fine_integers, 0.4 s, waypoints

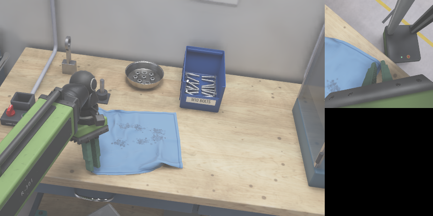R 255 -421 28, -33 10 -94, -13 98 15, 15. Camera -464 24 987, 54 -53 -65, -63 -77 10
25453,-42054,2846,2229,-27944,-1803,1482

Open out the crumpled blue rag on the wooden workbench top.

24651,-43654,5694,782,-25400,285,1982
